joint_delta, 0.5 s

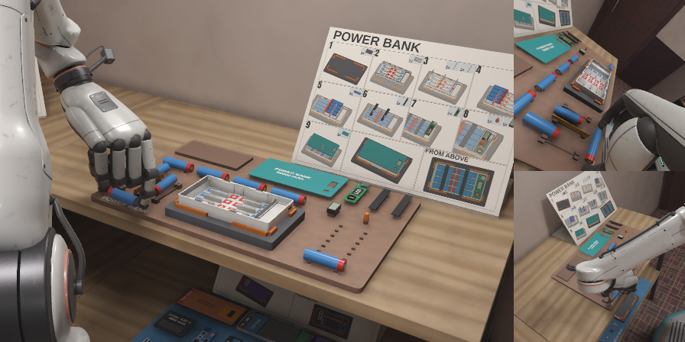R joints -32 25 97 -58 105 111, 519 159 33, 0 0 -100, -25 -97 0, 49, tips 21 18 176, 21 115 178, 9 61 105, -14 57 94, -30 56 84. Torso joints 386. Camera -298 -366 527, 86 29 -43, 34 -94 4

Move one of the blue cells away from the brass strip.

R500499500501499501488t500508500i500492500m500500500r500500500l500500500
